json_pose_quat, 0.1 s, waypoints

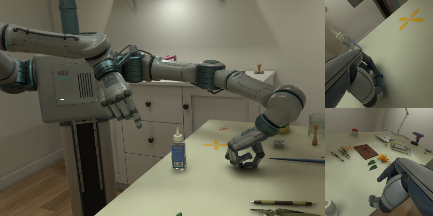R 500 167 169, 3 40 -92, 100 -8 0, 19, tips 15 21 122, 15 74 123, 6 36 87, -9 32 79, -18 32 70. L 496 445 -4, 0 -1 -100, 49 87 -1, 0, tips 18 -38 103, 20 -56 103, 7 -33 73, -8 -28 67, -17 -31 59. Camera 1310 95 400, -96 16 -24, 18 98 -6
{"right": {"position": [0.500, 0.167, 0.169], "rotation": [0.136, -0.719, -0.665, -0.150], "gripper": 0.019, "thumb": [0.015, 0.021, 0.122], "index": [0.015, 0.074, 0.123], "middle": [0.006, 0.036, 0.087], "ring": [-0.009, 0.032, 0.079], "little": [-0.018, 0.032, 0.070]}, "left": {"position": [0.496, 0.445, -0.004], "rotation": [0.001, 0.254, 0.967, -0.004], "gripper": 0.000, "thumb": [0.018, -0.038, 0.103], "index": [0.020, -0.056, 0.103], "middle": [0.007, -0.033, 0.073], "ring": [-0.008, -0.028, 0.067], "little": [-0.017, -0.031, 0.059]}}

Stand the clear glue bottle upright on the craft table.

{"right": {"position": [0.501, 0.167, 0.168], "rotation": [0.135, -0.720, -0.664, -0.150], "ring": [-0.009, 0.032, 0.078], "little": [-0.018, 0.033, 0.071]}, "left": {"position": [0.496, 0.445, 0.003], "rotation": [-0.001, 0.252, 0.968, -0.006], "gripper": 0.001, "thumb": [0.018, -0.040, 0.102], "index": [0.020, -0.052, 0.101], "ring": [-0.008, -0.028, 0.066], "little": [-0.016, -0.031, 0.061]}}
